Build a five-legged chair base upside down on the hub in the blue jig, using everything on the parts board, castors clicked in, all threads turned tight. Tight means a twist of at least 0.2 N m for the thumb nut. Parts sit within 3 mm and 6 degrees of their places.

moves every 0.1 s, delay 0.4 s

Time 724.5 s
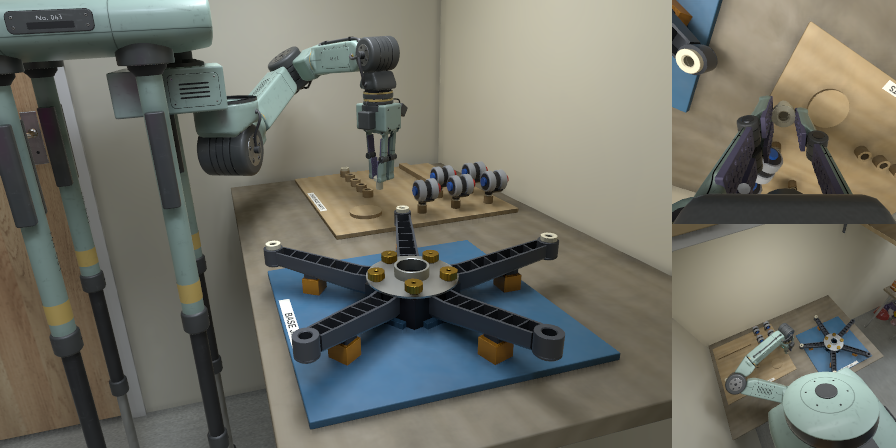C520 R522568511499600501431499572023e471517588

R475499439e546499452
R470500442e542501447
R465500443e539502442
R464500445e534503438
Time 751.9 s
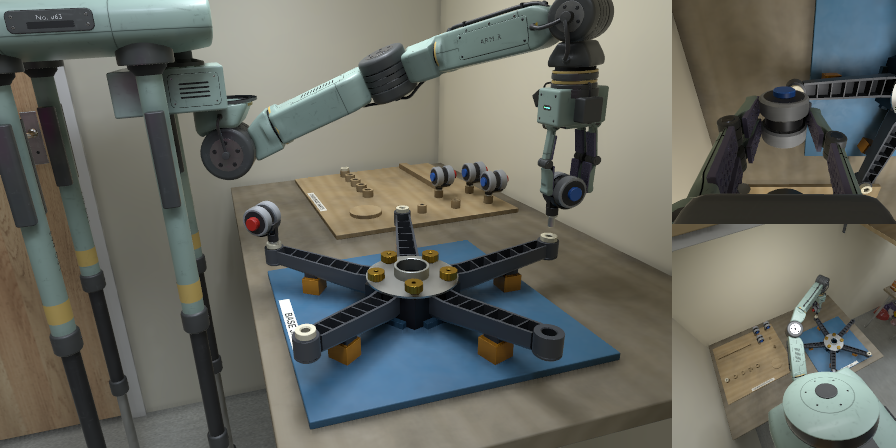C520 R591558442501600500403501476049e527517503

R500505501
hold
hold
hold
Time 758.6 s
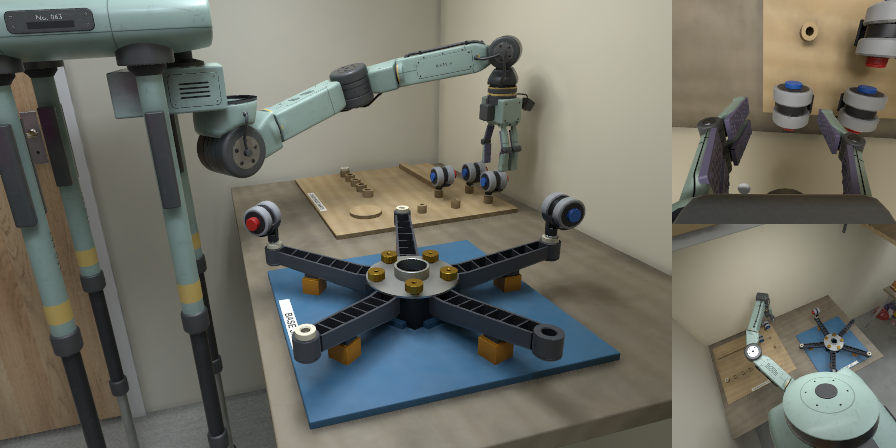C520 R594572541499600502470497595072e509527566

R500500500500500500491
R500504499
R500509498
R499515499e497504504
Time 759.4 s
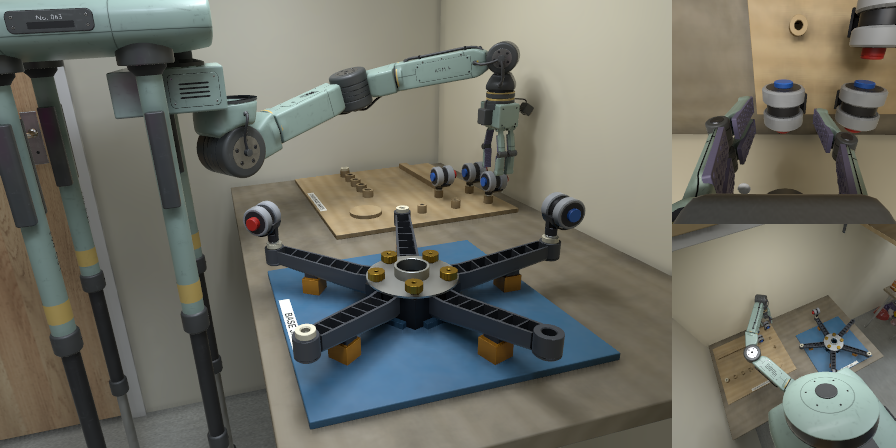C520 R594576542499600503473497596063e509529567

R500501500500501500500
hold
hold
R500500500500500500460
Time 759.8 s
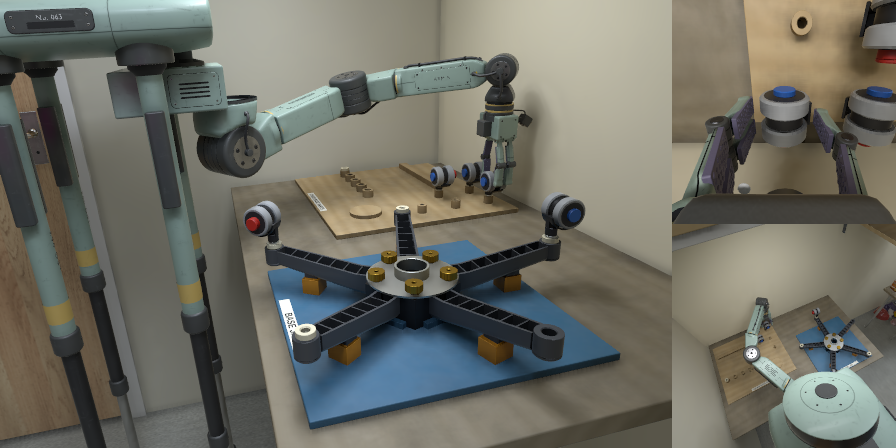C520 R594582542499600503473497596063e509531568

R500500500500500500460
R500500500500500500460
R500500500500500500460
R500500499500500500460
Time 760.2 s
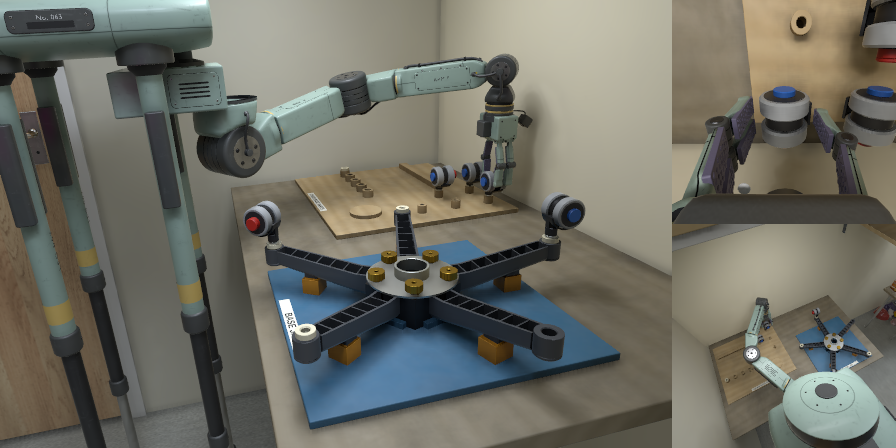C520 R594582542499600503474497597063e509531568

R500500499500500500490
R500500499500500500490
R500500500500500500490
hold
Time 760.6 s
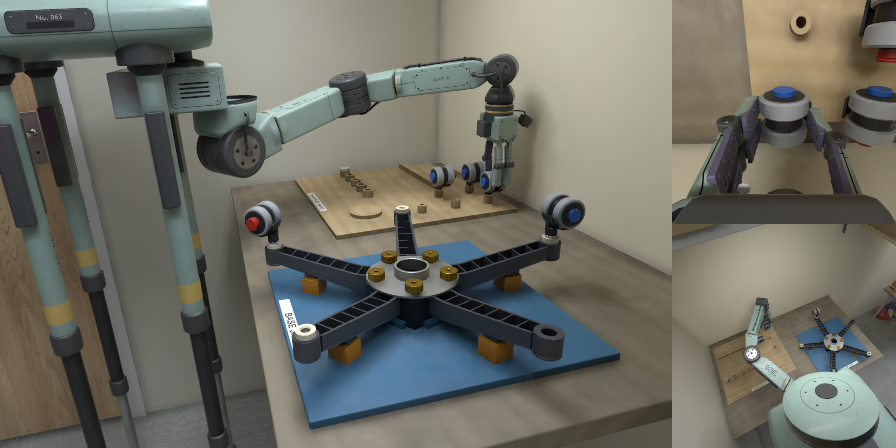C520 R594582543499600503474497597049e509531568

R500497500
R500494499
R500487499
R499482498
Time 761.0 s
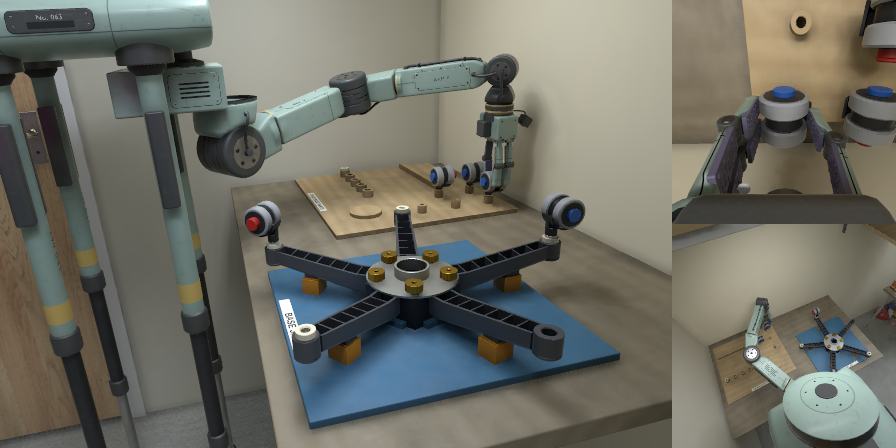C520 R594582543499600503474497597049e509531568

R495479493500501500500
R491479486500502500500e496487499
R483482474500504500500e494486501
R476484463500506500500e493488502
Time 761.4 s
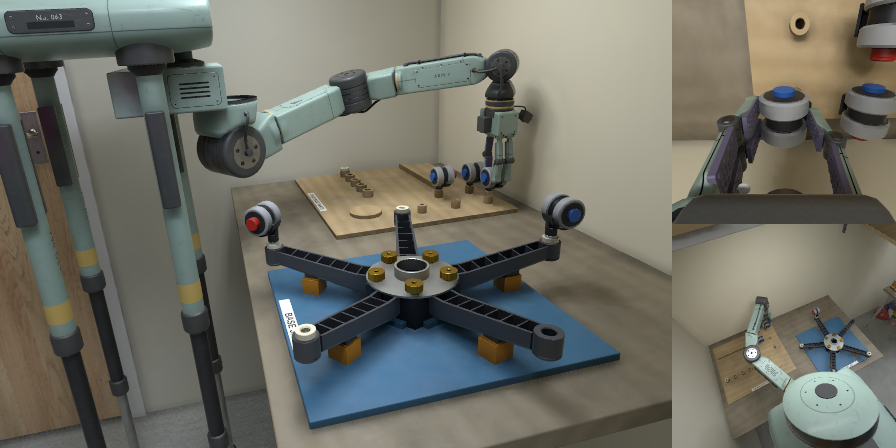C520 R594578542499600503474497597049e509530568

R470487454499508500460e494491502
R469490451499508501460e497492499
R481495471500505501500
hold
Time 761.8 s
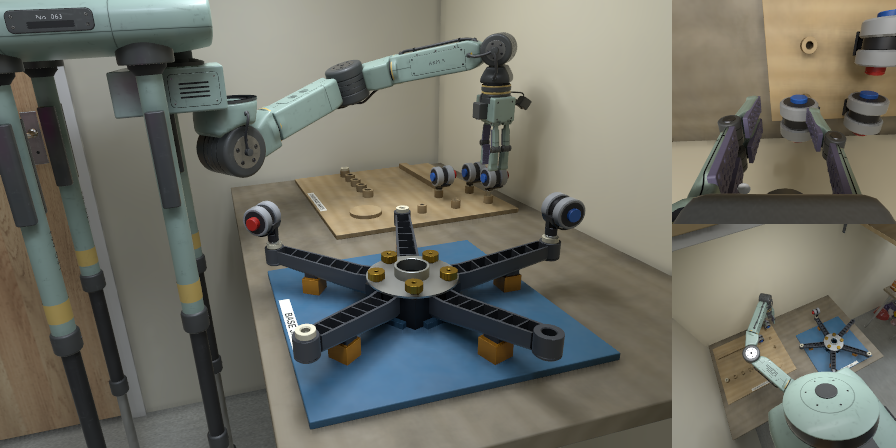C520 R588570533500600503479497598045e507525568

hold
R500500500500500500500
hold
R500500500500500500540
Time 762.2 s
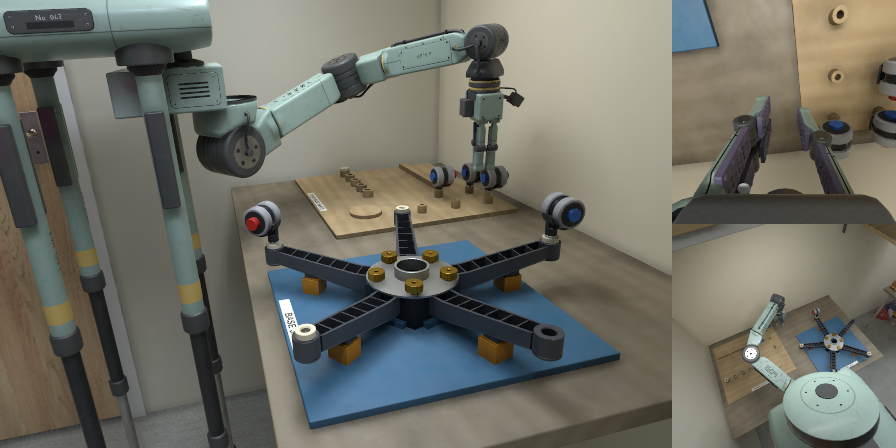C520 R578566518501600503488497599024e505521568

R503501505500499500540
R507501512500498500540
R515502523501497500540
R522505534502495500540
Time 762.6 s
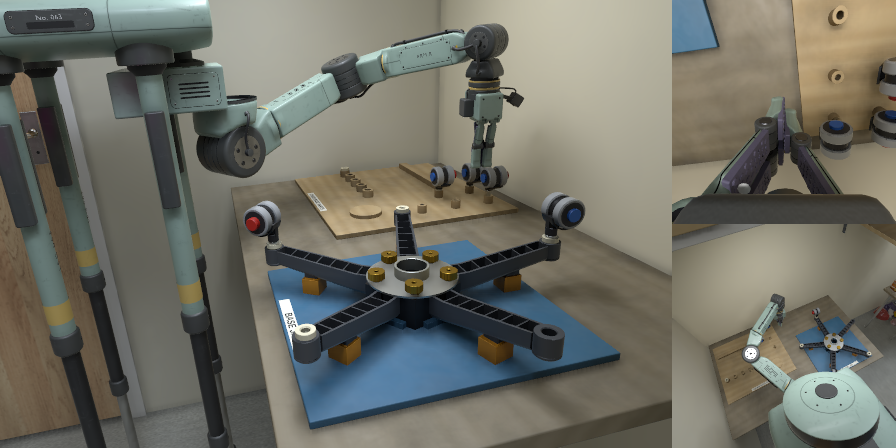C520 R578566518501600503488497599000e505521568

R525507539501494500540e504504498
R525508540501494500533e505503496
R520507531502495499500
R513506519502497499500
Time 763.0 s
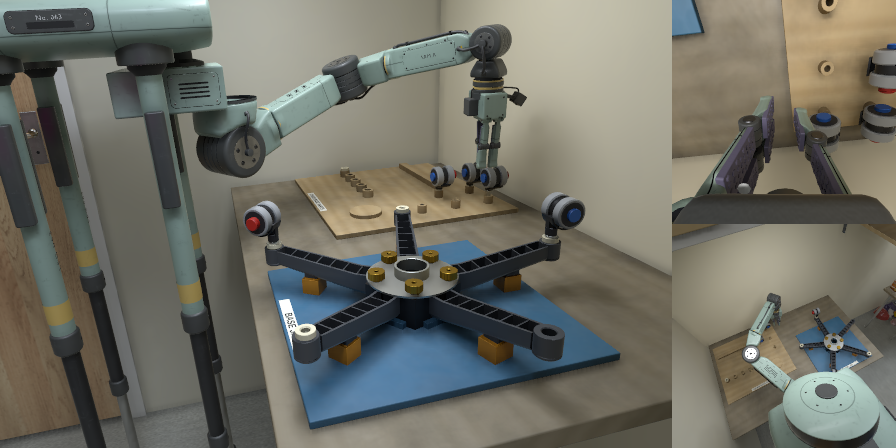C520 R583567525500600504484496599025e506522568

R507503510
hold
hold
R500503499501500500500
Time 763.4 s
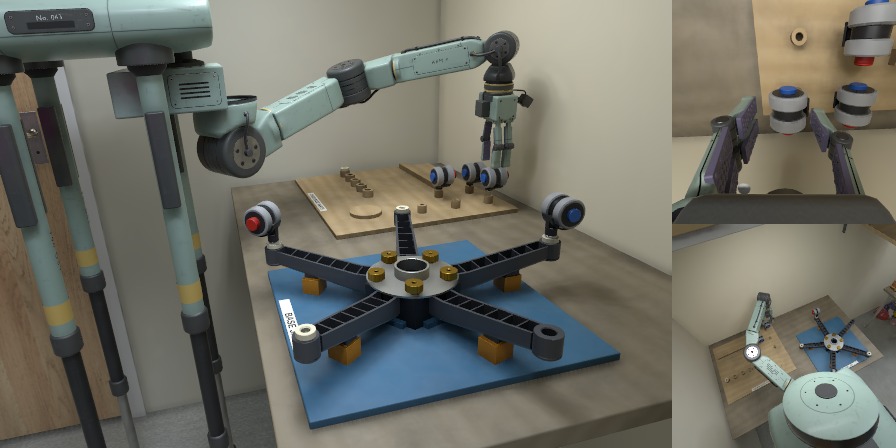C520 R592570540500600506476494597061e508524566

R500506498502499500500
R501510498503500500500
R501514499503500500500
R500515500502500500500
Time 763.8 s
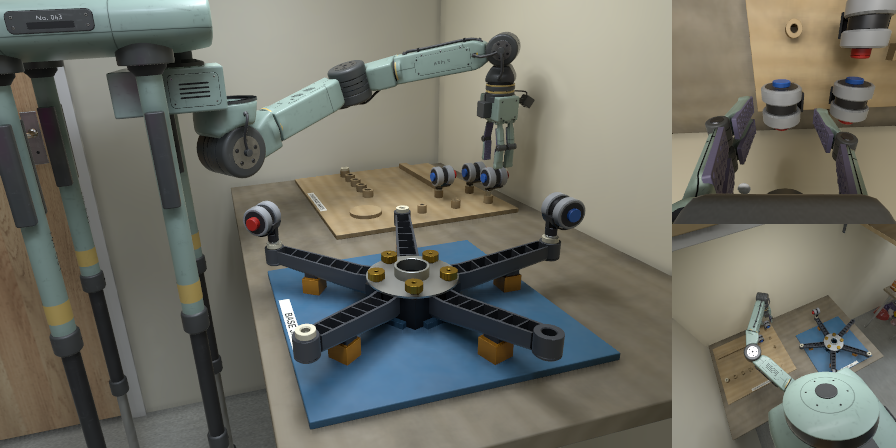C520 R593571542500600507476494597063e509525566

R500514501
R500509501
R500506501
hold
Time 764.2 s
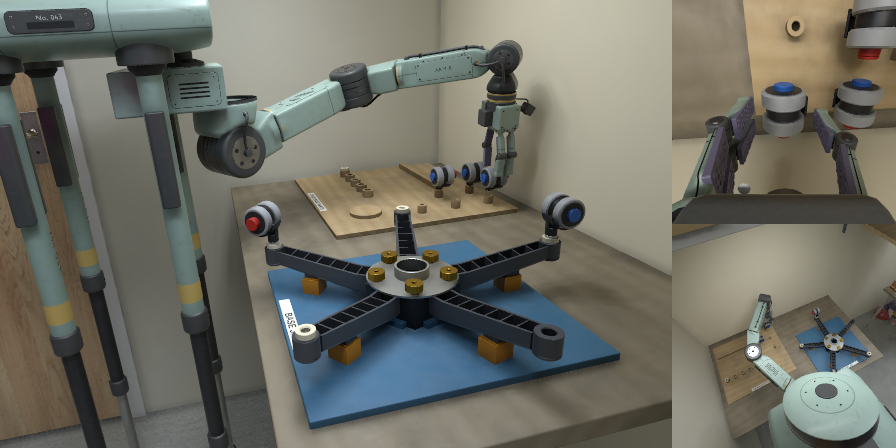C520 R593576541499599511475490596063e509527566

R500501500
hold
hold
R500500500500500500460
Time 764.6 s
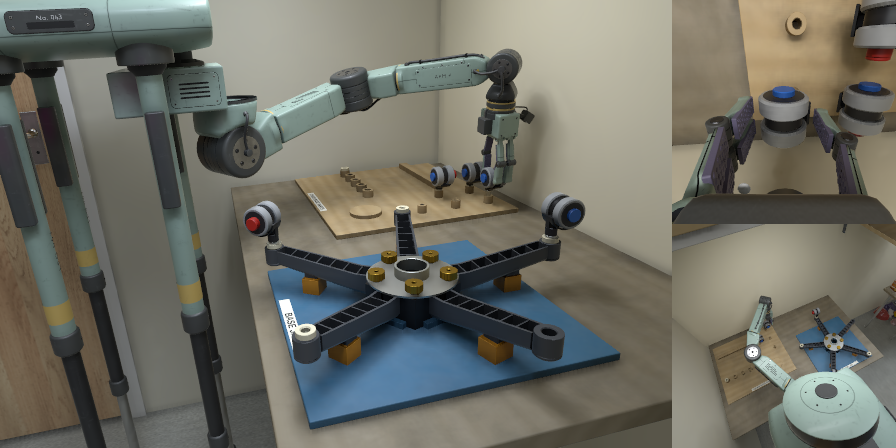C520 R593579542500599511475489596063e509529567

R500500500500500500460
R500500500500500500460
R500500500500500500460
R500500500500500500460
R500500500501500500490
R500500500501500500490e499496499
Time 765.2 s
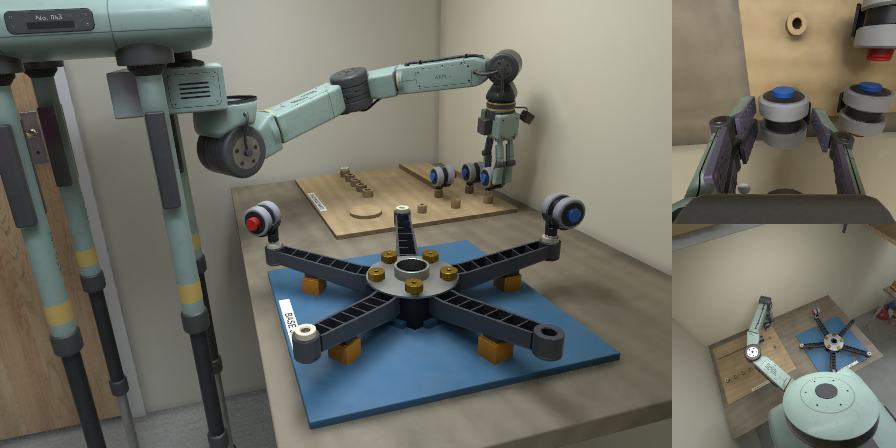C520 R593579542500599511475489596055e509529567

R500500500500500500490
hold
hold
R500498500
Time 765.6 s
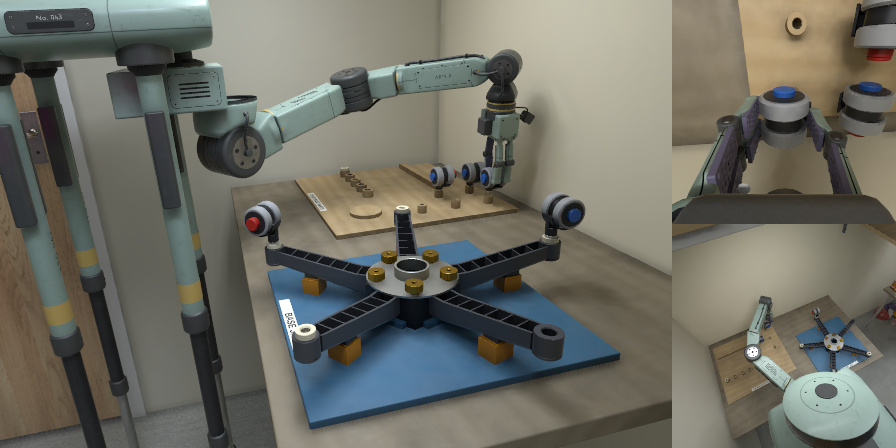C520 R593580542500599511475489596049e509529567

R500496500
R499490500
R499484500
R498481497
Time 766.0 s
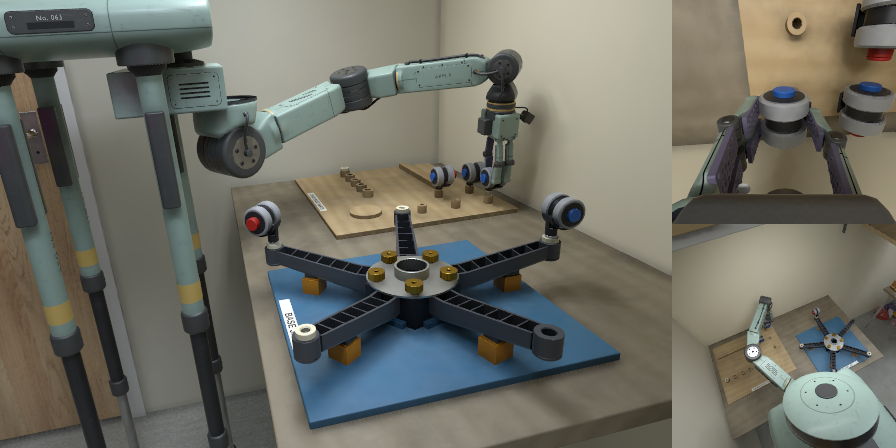C520 R593579542500599511475489596049e509528566

R494479490500501500500
R487480480500503500500e494487500
R479483468500506500500e493486501
R473487458499507500500e494489501
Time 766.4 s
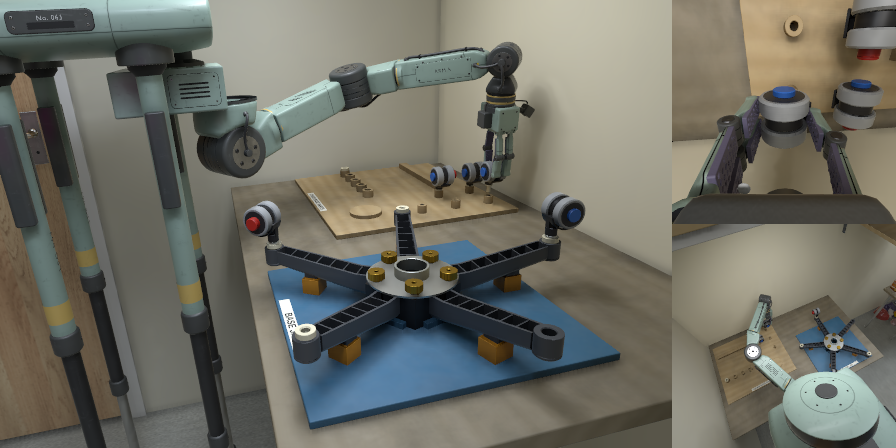C520 R593575542500599511475489596049e509527566

R469489450498508501500e496491500
R466490448498508501500e499491497
R465490446499509501500e501492494
R465491446499509501500e504492490
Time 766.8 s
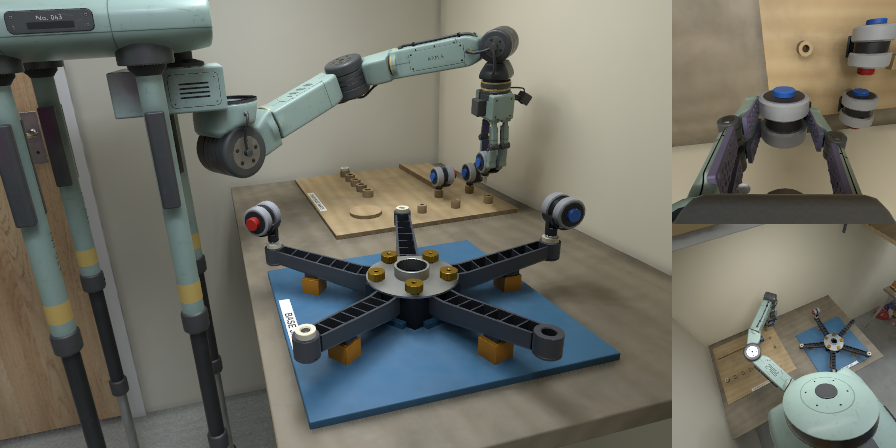C520 R586567530501599511482489598049e507521566

R466491447498509501500e506492487
R466492446498509501500e508492484
R465492446498509501500e510492481
R465492446499508501500e512492477
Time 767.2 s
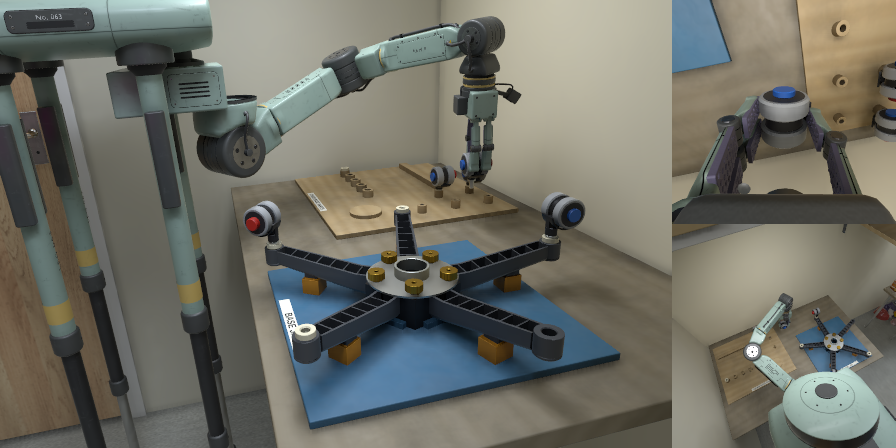C520 R571562507502599510494490599049e506517565

R465492445499509501500e513491473
R466493446499509501500e513492470
R465494446498509501500e520505467
R465495446498509501500e522509463
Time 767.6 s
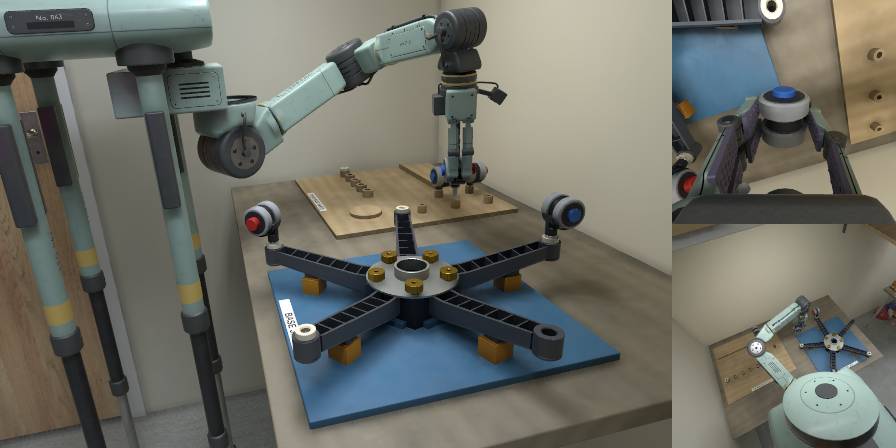C520 R556559484503600507508492599049e509513558

R466496446499508501500e517501459
R466495447499508501500e511493456
R465496446498509501500e508493454
R465497447498509500500e508499452
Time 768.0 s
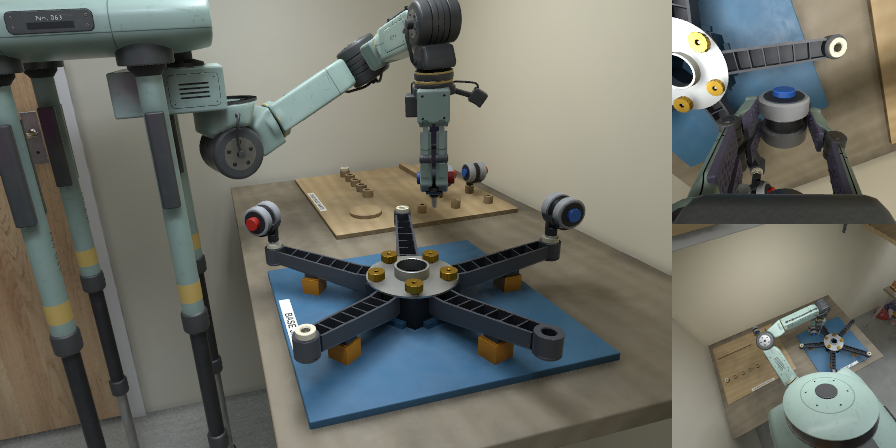C520 R541556460503600506522494597049e516511544

R465497446499509501500e510509446
R465497445499509501500
R466498447499509500500
R465498446498509500500e492498446
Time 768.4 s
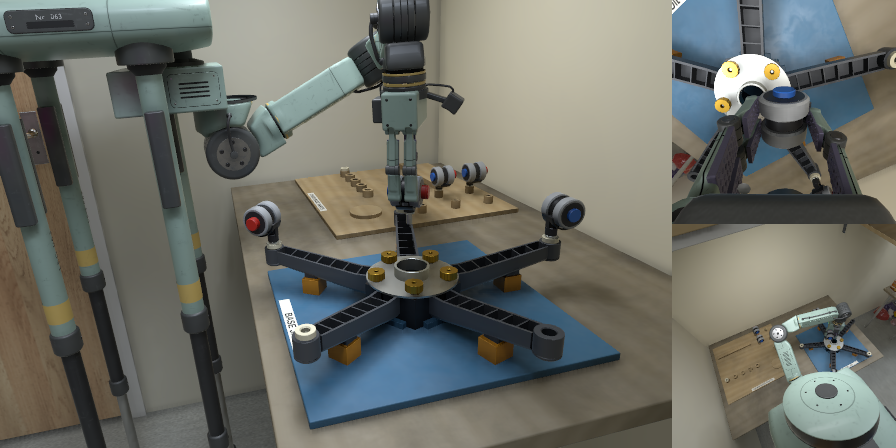C520 R526554436502600504534495594049e522510525

R465499446498509501500e488498447
R466499447498509501500e484499447
R466499446498509501500e480501445
R468499449498508500500e478503450
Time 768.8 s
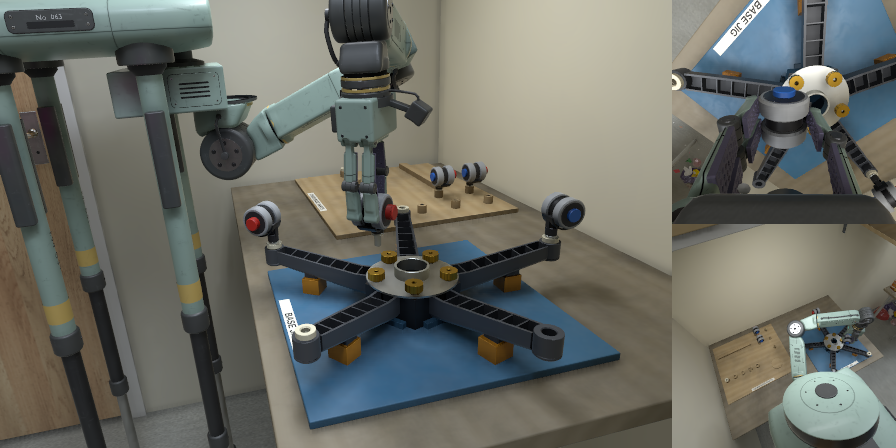C520 R510553412502600503547496588049e524512500

R472500456499507500500e478504457
R478500466499506500500e480503467
R487500477499504500500e487503481
R493499487e492501489
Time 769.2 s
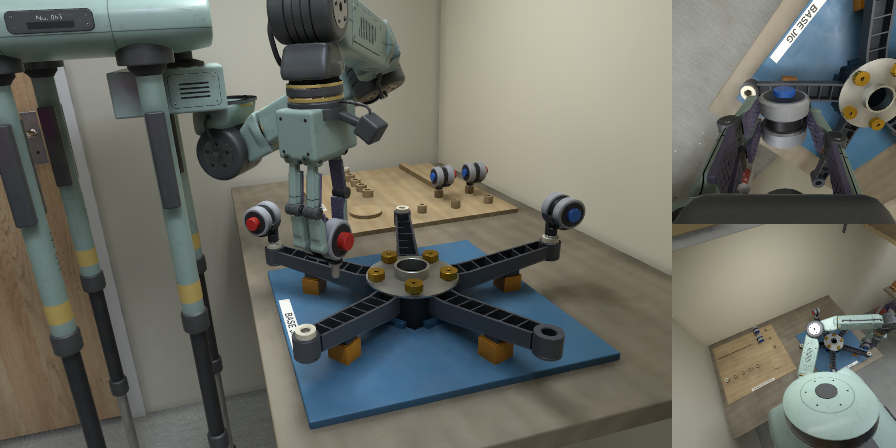C520 R495553388501600502559498581049e517512475

hold
R501500500499500500500
hold
hold
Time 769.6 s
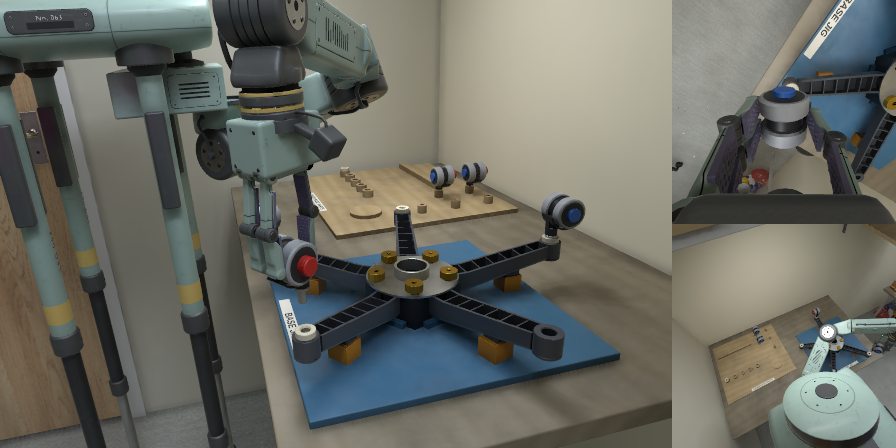C520 R486553375500600501565499576049e509513459

R500500500
hold
R501501500
R501502500
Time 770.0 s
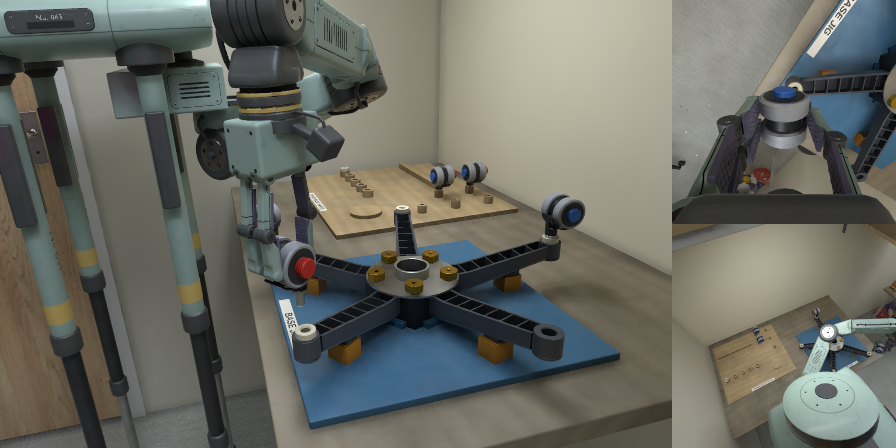C520 R486553374500600500565500576049e508513459

R501505501501501500500
R500507501
R500508500500500500500
R500508500
R500507500
R500507500
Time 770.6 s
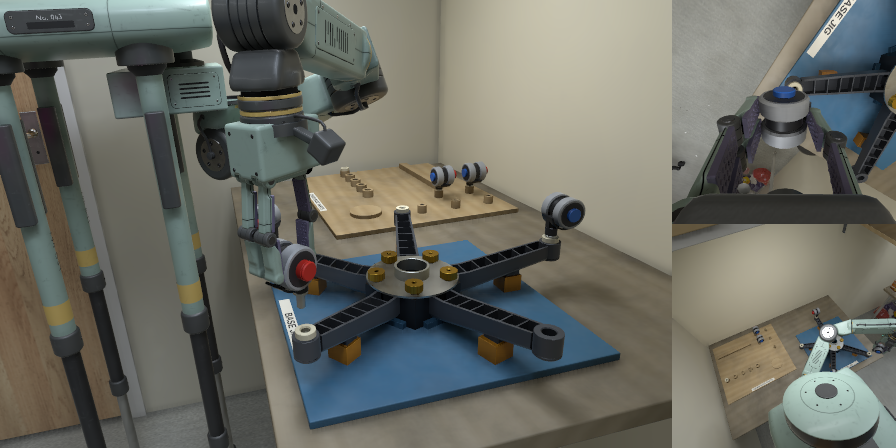C520 R486554374500600501565499576049e509514459

R500508500
R500508500
R500508500
R500509500e501501501
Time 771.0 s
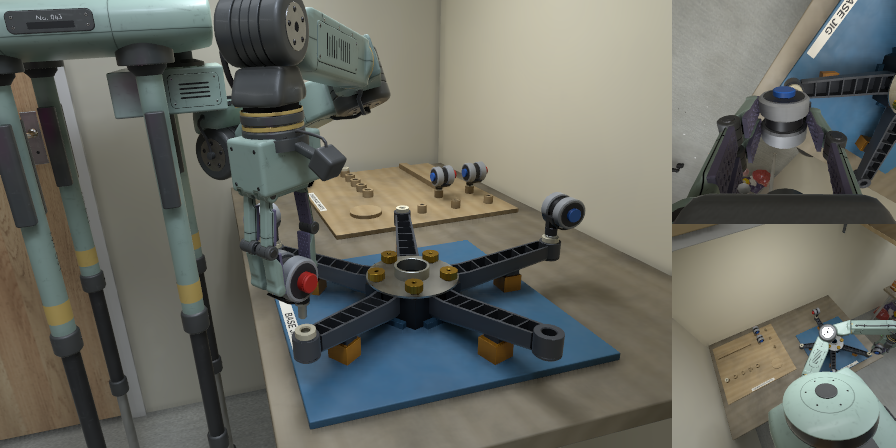C520 R486558374501600501565499576049e510516459

R500507500
R499504500
R500502500
hold
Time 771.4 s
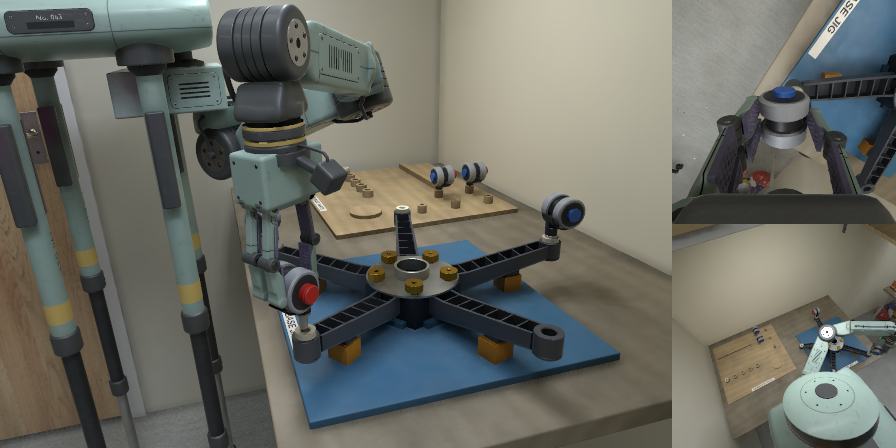C520 R486561374500600501565499576049e511518459

hold
hold
hold
R500502500
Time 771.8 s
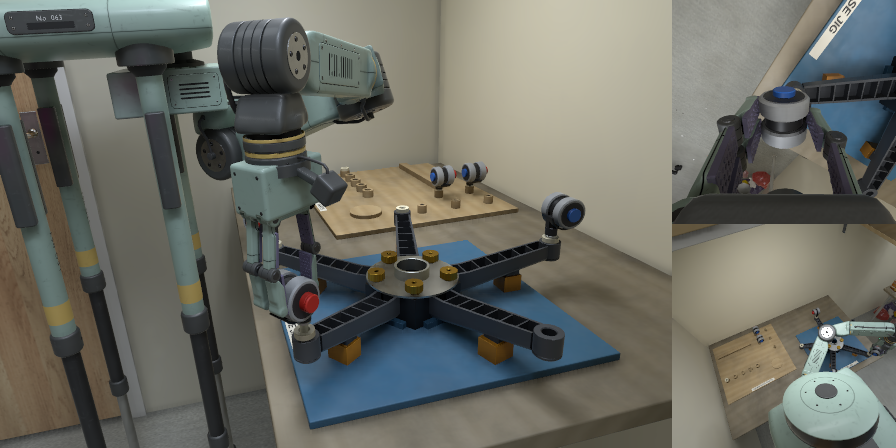C520 R486564374501600501565499576049e511518459

R499504500
R499505500
R498504501
R497504502
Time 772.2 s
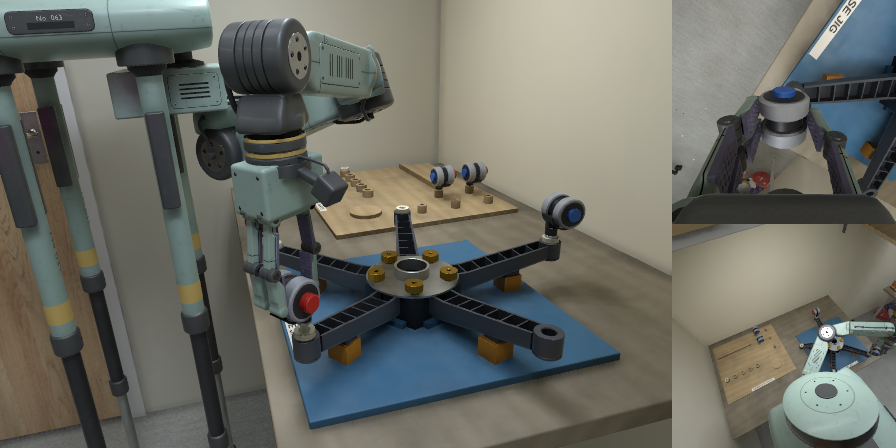C520 R486564374500600501565499576049e511518459

R498505501
R499508500
R499512500
R499516500
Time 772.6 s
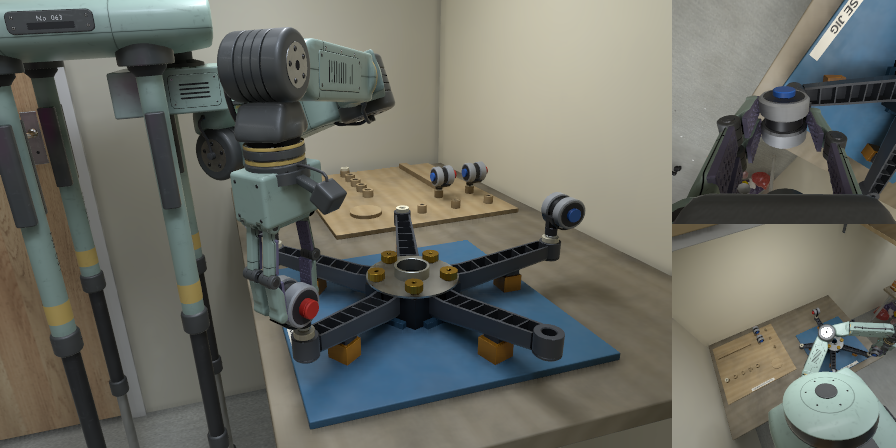C520 R486566375501600501565499576049e512519459

R500518500
R500520501
R500522501
hold
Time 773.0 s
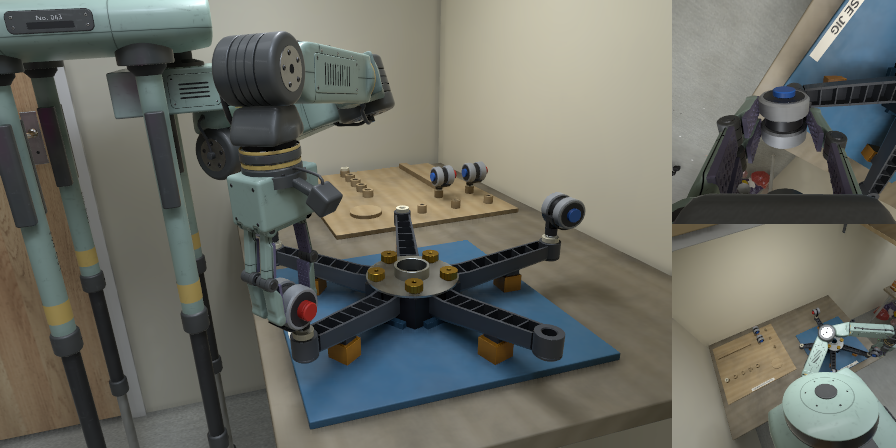C520 R485567375502600501565498576049e512519459

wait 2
R501518501e505505504
R501514501
R501508501
R501502501
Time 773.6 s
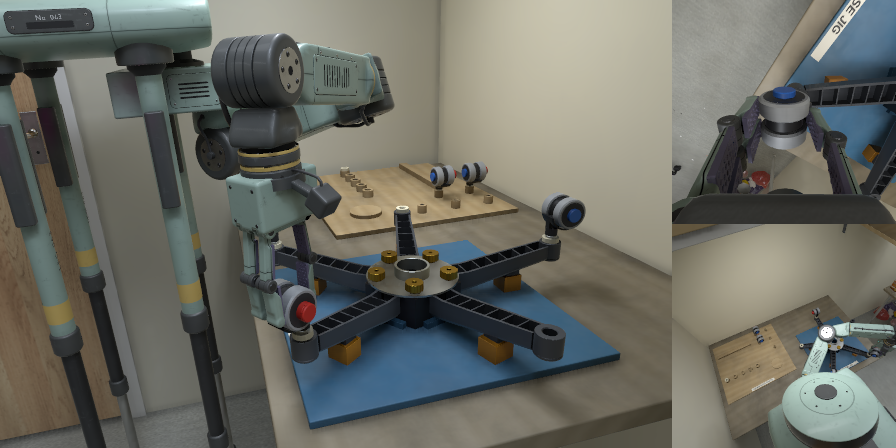C520 R485567375502600501565498576049e512520459

R500499501
R500496501
hold
R500497500
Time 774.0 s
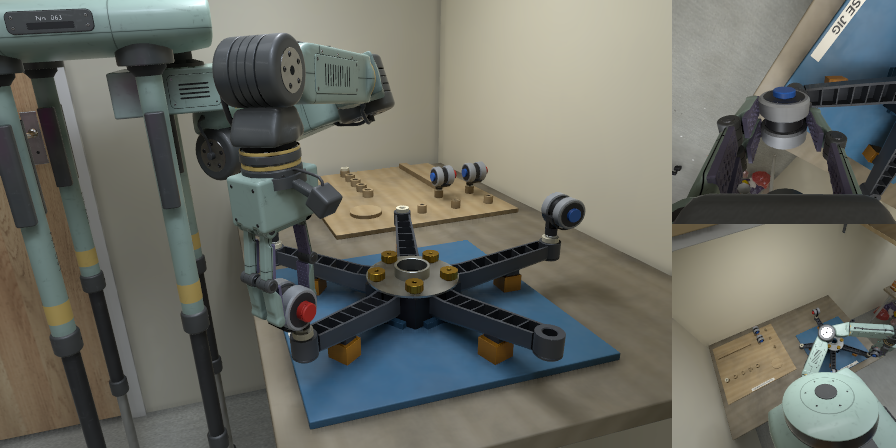C520 R485567375502600501565499576049e512519459

hold
hold
R500499500501500500523
hold
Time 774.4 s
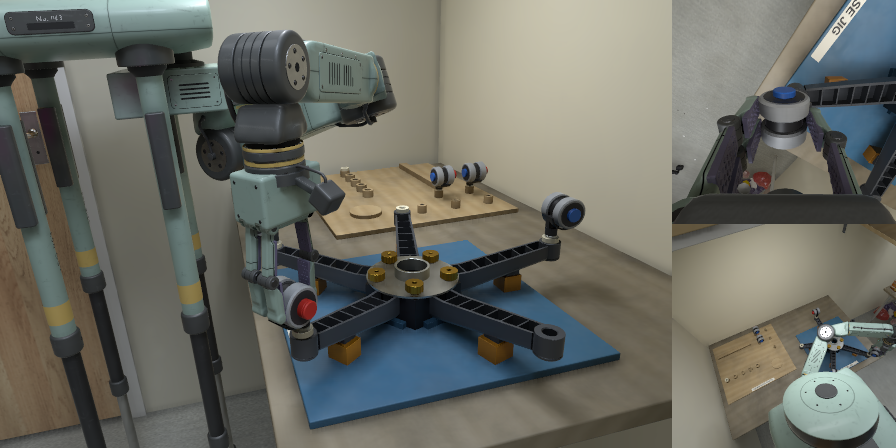C520 R486566375500600500565500576049e512520460

R500500500
R500501501
hold
hold
hold
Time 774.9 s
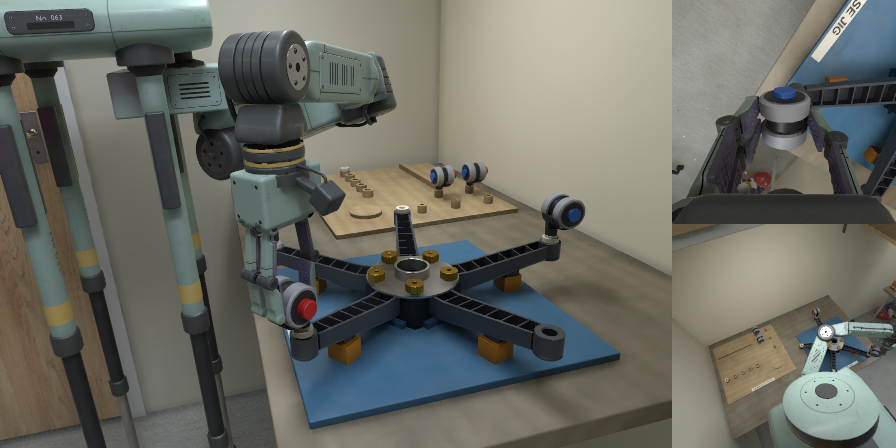C520 R485566375500600500565500576053e512520460

hold
R500497500
R500492500
R500484500e496491500
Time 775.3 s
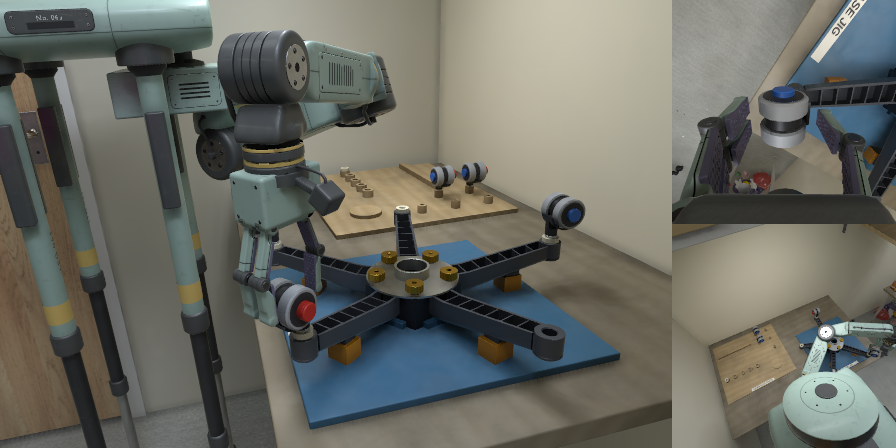C520 R485566375500600500565500576072e512520460

R501478502e495487502
R504476510500499499500e500487510
R509479519500497500500e506488518
R516486533500494500500
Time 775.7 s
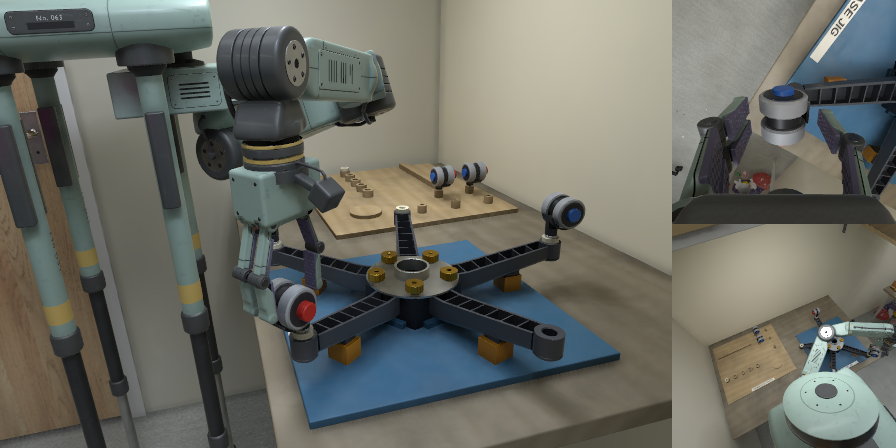C520 R485565375500600501565499576072e512519460

R520494545500493500500
R524498553501492500500e523496552
R525501556501491500500e520496557
R526502558501491500500e517499560
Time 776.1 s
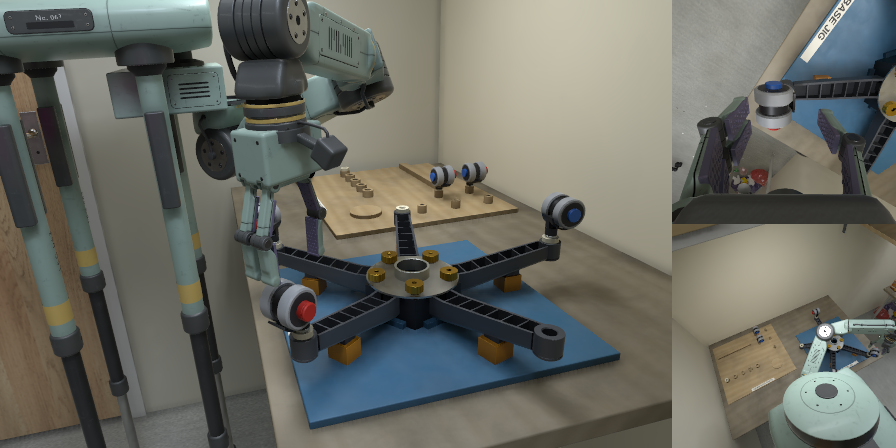C520 R487555379501600500564499577072e512513464

R526503559501491501500e513502561
R526503560501491501500e509504562
R527503561501491500500e504506562
R526504559501491500500e500509559
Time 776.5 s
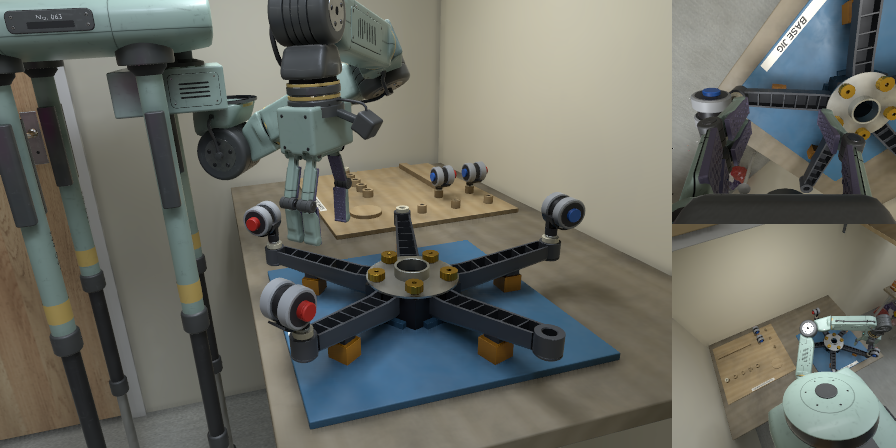C520 R497553402501600500554499584072e521511486

R526505559502491500500e496510559
R526505559502491501500e491510558
R527505560501491501500e487513558
R527505560501491500500e484516556
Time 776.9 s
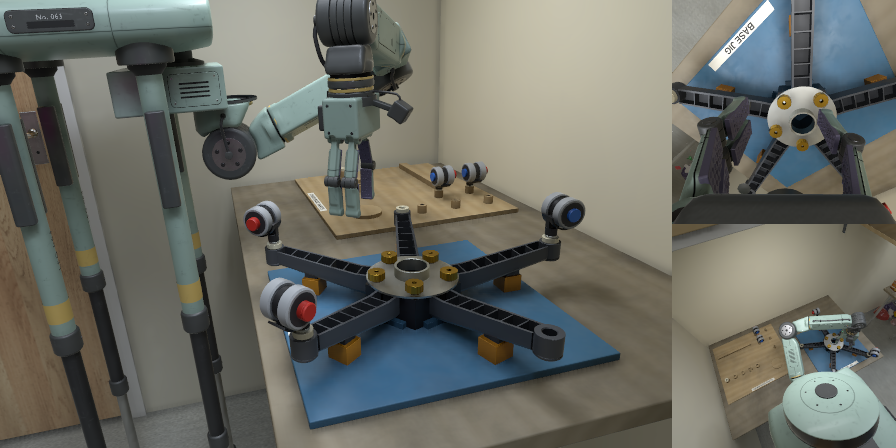C520 R509554428501600500542500591072e525513514

R527506559501491500500e479513553
R526507558501491500500e469500551
R526507559501491500500e466500548
R526507558501491500500e467503542
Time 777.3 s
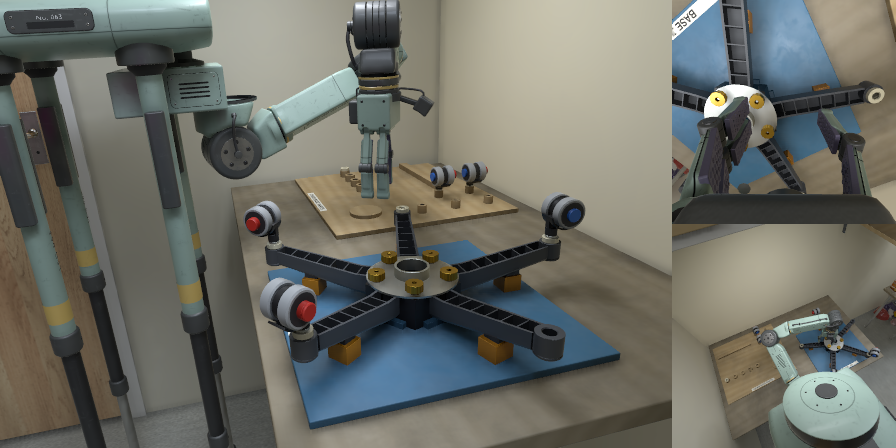C520 R520557454500600501529499596072e521518541

R526509557501491500500e465498536
R526509558501491500500e467502532
R526508559501491499500e472510528
R527510559501491499500e473507523
